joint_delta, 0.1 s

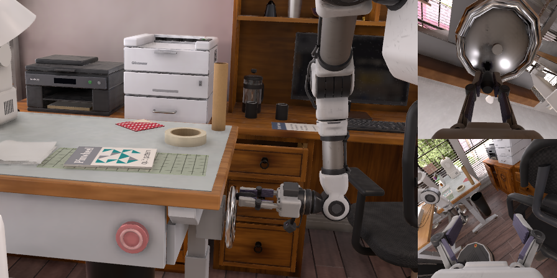R joints 150 73 112 17 -33 82, 503 -353 1184, 47 81 -36, 74 -58 -35, 96. L joints 59 -14 66 -87 -97 -154, 394 333 832, 17 99 0, -93 16 -33, 22. Torso joints 845. Camera -700 504 1287, 96 -7 -27, -6 -100 4

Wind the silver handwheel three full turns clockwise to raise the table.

R497496499508498494500 L496502464494500428526
